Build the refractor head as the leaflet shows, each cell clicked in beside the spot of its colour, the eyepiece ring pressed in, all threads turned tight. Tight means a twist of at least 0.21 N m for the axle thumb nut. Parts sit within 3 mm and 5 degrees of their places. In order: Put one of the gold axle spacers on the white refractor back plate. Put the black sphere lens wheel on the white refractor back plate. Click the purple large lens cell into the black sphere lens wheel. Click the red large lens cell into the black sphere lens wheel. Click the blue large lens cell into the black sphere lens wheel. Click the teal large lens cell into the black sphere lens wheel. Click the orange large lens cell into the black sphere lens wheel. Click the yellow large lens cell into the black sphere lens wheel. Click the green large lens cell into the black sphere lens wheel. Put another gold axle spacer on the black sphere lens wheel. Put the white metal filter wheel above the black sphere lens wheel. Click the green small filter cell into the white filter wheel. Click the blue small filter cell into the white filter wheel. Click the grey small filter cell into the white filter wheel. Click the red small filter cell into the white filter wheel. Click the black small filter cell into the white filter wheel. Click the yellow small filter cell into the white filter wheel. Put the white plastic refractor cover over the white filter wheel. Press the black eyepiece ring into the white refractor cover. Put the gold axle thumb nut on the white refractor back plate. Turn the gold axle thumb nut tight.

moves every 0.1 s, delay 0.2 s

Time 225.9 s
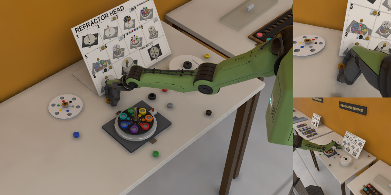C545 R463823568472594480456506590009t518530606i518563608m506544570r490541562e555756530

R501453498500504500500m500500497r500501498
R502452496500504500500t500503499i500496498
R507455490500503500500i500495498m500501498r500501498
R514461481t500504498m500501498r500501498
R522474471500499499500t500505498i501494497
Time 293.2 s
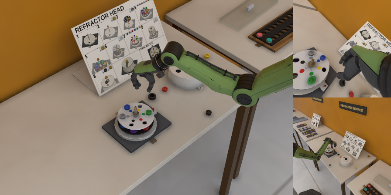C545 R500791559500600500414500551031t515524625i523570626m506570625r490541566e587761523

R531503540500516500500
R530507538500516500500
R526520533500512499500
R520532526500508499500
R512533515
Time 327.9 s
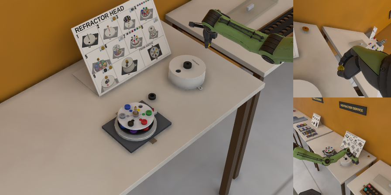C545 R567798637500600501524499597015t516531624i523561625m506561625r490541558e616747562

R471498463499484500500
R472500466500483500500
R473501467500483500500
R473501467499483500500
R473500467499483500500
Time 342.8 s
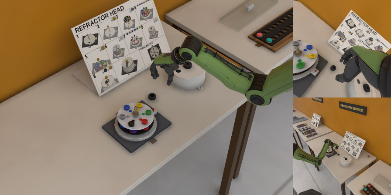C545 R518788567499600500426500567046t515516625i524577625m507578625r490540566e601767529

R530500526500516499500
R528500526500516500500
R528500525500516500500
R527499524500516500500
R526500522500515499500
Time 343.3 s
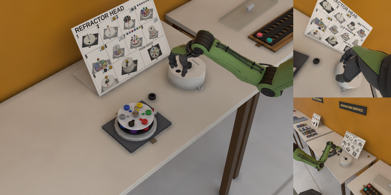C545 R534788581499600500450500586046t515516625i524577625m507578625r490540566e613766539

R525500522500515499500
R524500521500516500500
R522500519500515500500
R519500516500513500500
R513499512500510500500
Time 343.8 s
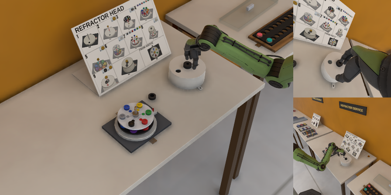C545 R548788593499600500477500597046t515516625i524577625m507578625r490540566e621763547

R508499507500506500500
R504499503
R502500501
hold
hold
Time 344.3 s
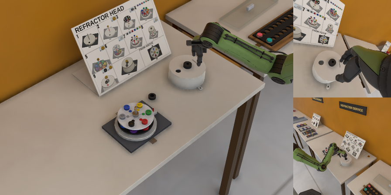C545 R553788597499600500490500600046t515516625i524577625m507578625r490540566e623761550

B500500502
B500500510
B500500525
R499500499 B500500540
R498500499 B500500553
R498499499 B500500562
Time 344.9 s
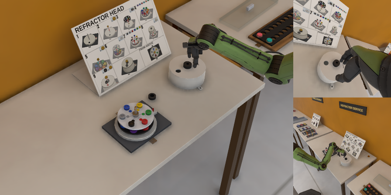C545 R548788595499600500487500599046t515516625i524577625m507578625r490540566e620761550

B500500569
B500500571
B500500570
B500500565
B500500557
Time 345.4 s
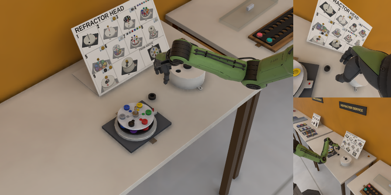C545 R513788566500600500461500592046t515516625i524577625m507578625r490540566e597761543

B500500546
B500500533
R501500501 B500500518
B503500505
R501500501500500500500 B510500499
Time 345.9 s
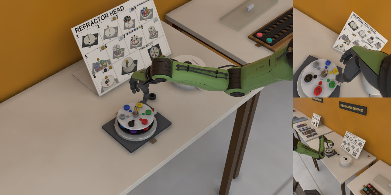C545 R495788542500600500446500584046t515516625i524577625m507578625r490540566e580761533

B521500498
B532500499
B542500500
B550500500
B557500500
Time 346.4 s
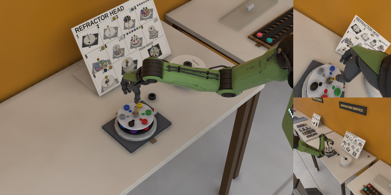C545 R485788541499600500445500584046t515516625i524577625m507578625r490540566e572761532

B562500500
B565500500
B566500500
B565500500
B563500500
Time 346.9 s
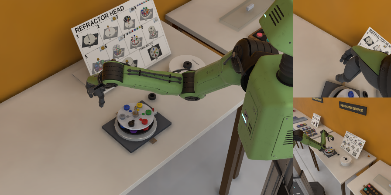C545 R452788536500600500445500584046t515516625i524577625m507578625r490540566e540761527

B559500500
B552500500
B544500500
B535500500
B524500500
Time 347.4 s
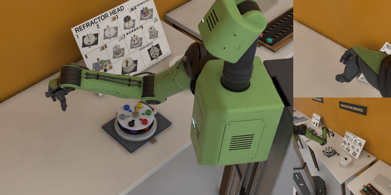C545 R420788532500600500445500584046t515516625i524577625m507578625r490540566e508761523

B513500500
B504500498
B500500492
B500500483
B500500472
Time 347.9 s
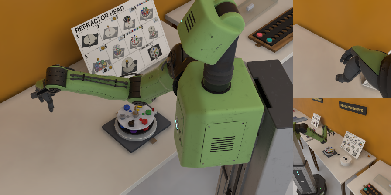C545 R411788531500600500446500584046t515516625i524577625m507578625r490540566e496761521

B500500463
R500501501 B500500454
R502500501 B500500447
R502499500500501500500 B500500440
B500500434
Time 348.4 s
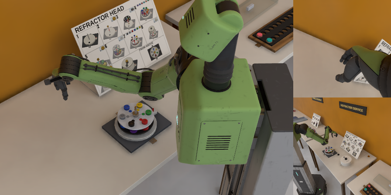C545 R425788549500600500457500590046t515516625i524577625m507578625r490540566e506761527

R500500500 B500500429
B500500425
B500500421
B500500420
B500500419
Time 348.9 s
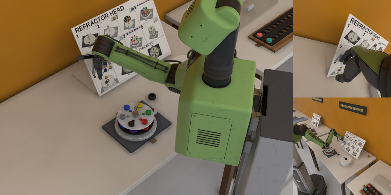C545 R459788579500600500483500599046t515516625i524577625m507578625r490540566e530761536

B500500420
B500500422
B500500426
B500500430
B500500435
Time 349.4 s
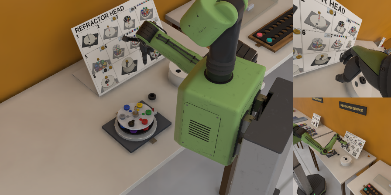C545 R500788599500600500511500599046t515516625i524577625m507578625r490540566e560761539

B500500441
B500500449
B500500457
R499500500 B500500466
B500500475
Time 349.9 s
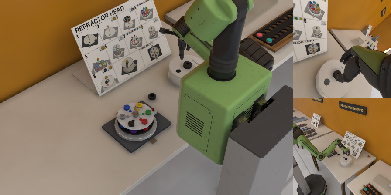C545 R540788608500600500534500594046t515516625i524577625m507578625r490540566e583761535

R499499500 B500500484
R499499500500499500500
hold
R499500500500500500500
hold
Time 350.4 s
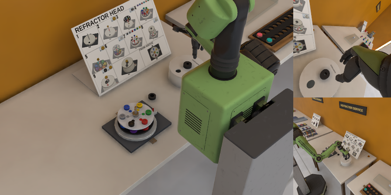C545 R553788608500600500541500591046t515516625i524577625m507578625r490540566e591761532

hold
hold
R496500499500497500500
R491501499500494500500
R486502498500491500500
R482504497500489500500
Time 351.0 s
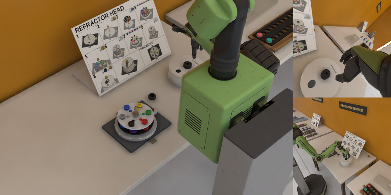C545 R552788608500600500540500592046t515516625i524577625m507578625r490540566e591761532

R484507497500490500500
R489509498500493500500
R494509499500496500500
R498507500500498500500
R499504500
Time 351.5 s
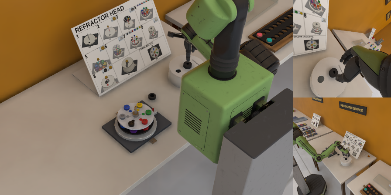C545 R545791607500600500524500597046t515516625i524577625m507578625r490540566e587764530

hold
hold
hold
hold
R500509499500498500500
R499518499500496500500
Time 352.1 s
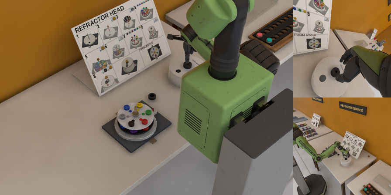C545 R544793607500600500522500598046t515516625i524577625m507578625r490540566e587764529

R499521499500496500500
R500519500500496500500
R500514500
R500508500500498500500
R500504500
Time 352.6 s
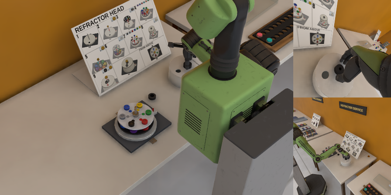C545 R544802607500600500516500599046t515516625i524577625m507578625r490540566e588766526

hold
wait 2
Rt500507500i500496500m500495500
hold
Rt500506500i500496500m500495500
Rt500505500i500496500m500495500
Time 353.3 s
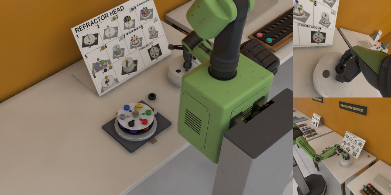C545 R544803607500600500515500599046t515517625i524577625m507578625r490540566e588766526

Rt500505500i500496500m500495500
Rt500500499i500496500m500495500
Ri500496501m499500500
Rt500503499i499500500m500499499
Rt501515497i499497499m500495498r500500498
Rt502524494i499493497m500490496r500500497
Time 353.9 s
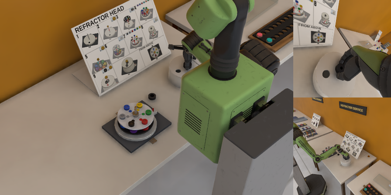C545 R544803607500600500515500599031t515523625i524570625m507569626r490540566e588766526

R500494500500501500500i499491498r500500497
R499485500500503500500t501520495m499489497r500500497
R499472500501504501500t501521494i499490498m499488496r500500497
R499461499501506500500t502523493i498488497m499487496r500500497
R499454498500507500500t502526491i498487496m500486494r500500497
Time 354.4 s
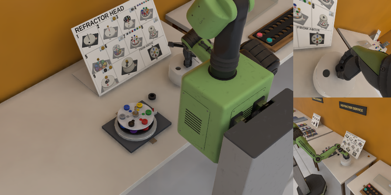C545 R544799607500600500518500598028t515527624i524570625m506569625r490540562e588766527

R498450495500506500500t502527490i498487496m500485494r500501497
R496454486r500501497
R493463472499499500500m500486495
R493476467499496500500
R494489472500495500500r500501499
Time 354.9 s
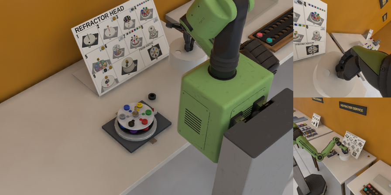C545 R543776603500600501526499597027t515527624i524569625m506569625r490541557e586761533

R496497481499496500500
R497500489499497500500
R497500493
R498500495499498500500
hold
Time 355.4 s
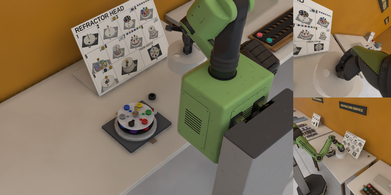C545 R541771592500600501520499598027t515527624i524569625m506569625r490542556e586764530

R499499498
hold
hold
R500499500
B500500501
B500500506
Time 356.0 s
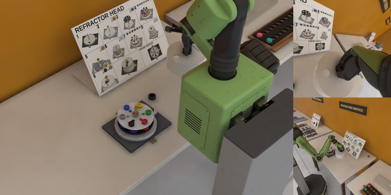C545 R540771590500600500518500598027t515527624i524569625m506569625r490542556e586764529

B500500515
B500500523
R499499500 B500500531
B500500537
R499499499 B500500544
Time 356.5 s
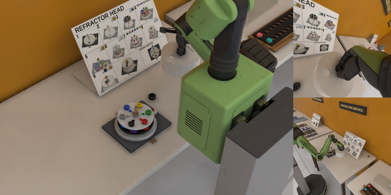C545 R533771590500600500513500599027t515527624i524569625m506569625r490542556e582764531

B500500550
Rt501526491m500485494r500501500 B501500556
B501500562
R499499500 B500500567
B500500571
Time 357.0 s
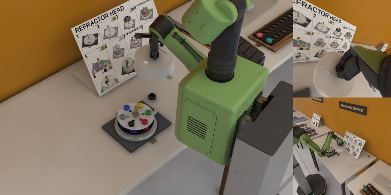C545 R509771584500600500497500600027t515527624i524569625m506569625r490543556e566764534

B500500574
B500500578
R499499499 B500500581
B501500582
B501500583
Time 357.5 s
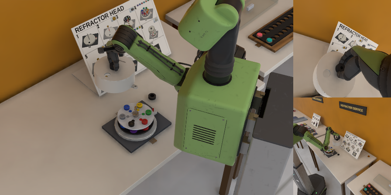C545 R467771564500600500467500594027t515527624i524569625m507569625r490543556e539764534

B500500584
B500500583
B500500582
B501500580
B501500577
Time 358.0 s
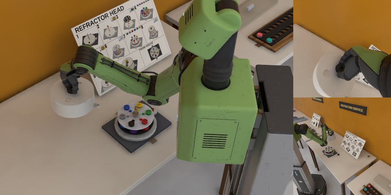C545 R432771531500600500439500579027t515527624i524569625m507569625r490543556e510764525

B500500574
B500500570
B500500565
B500500560
R501499500 B500500555
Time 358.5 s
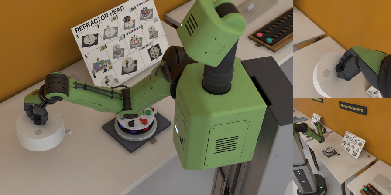C545 R411771493500600500420500559027t515527624i524569625m507569625r490543556e488764509

B501500548
B501500541
R500499500 B500500535
B500500528
B500500520
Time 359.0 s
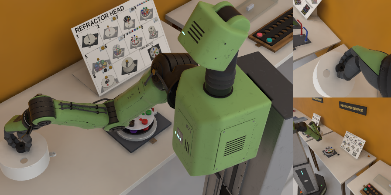C545 R404771466500600500410500543027t515527624i524569625m507569625r490543556e475764494

B500500512
R501499501
B495500501
B486500500
B476500500
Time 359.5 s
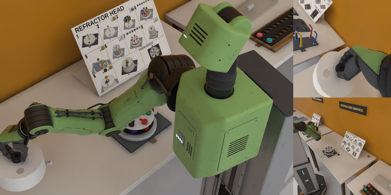C545 R403771458500600500408500538027t515527624i524569625m507569625r490543556e472764489

B467500499
B459500500
B451500500
B444500501
R501498500500500501500 B439500501
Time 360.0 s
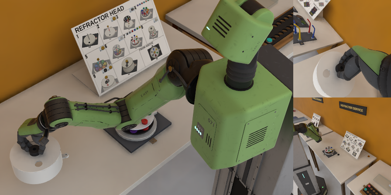C545 R415771465500600500408500538027t515527624i524569625m507569625r490543556e484764496

R502498501 B436500501
B433500501
B432500501
B432500501
B434500501
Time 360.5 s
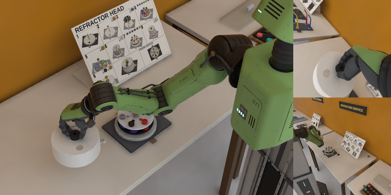C545 R448771482500600500408500538027t515527624i524569625m507569625r490543556e513764513

Rt503526491 B437500501
B441500501
B448500501
B455500501
B463500501
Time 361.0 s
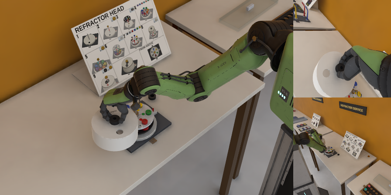C545 R478771499499600500407499538027t515527624i524569625m507569625r490543556e544764529

B471500501
B481500500
B491500500
B498500495
B501500485
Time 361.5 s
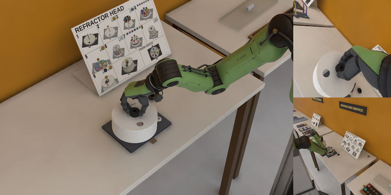C545 R492771507499600500407499538027t516527624i524569625m507569625r490543556e560764538

B501500471
B500500458
R502498502 B500500447
B500500439
B500500432
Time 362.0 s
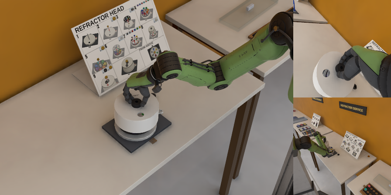C545 R494771521500600500411500546027t516527624i524569625m507569625r490543556e565764545

B501500428
R501499500 B501500425
B500500426
B500500429
B500500435
